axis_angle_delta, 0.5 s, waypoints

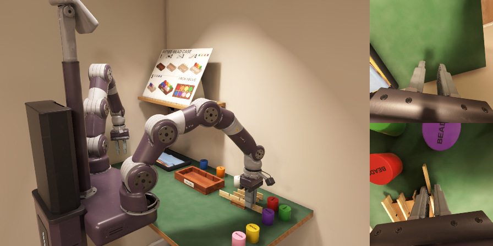R 488 -319 30, -1 0 -100, -100 -9 1, 15. L 287 393 102, 3 -3 -100, -86 51 -4, 27. Base. Camera -346 -913 613, 62 75 -24, 77 -64 0

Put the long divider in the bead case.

right position: 0.0 0.0 -0.1; rotation: -0.34 -0.86 -0.39 0.1; gripper: 0.9
left position: 0.0 0.0 0.0
base: 0.0 0.0 0.0
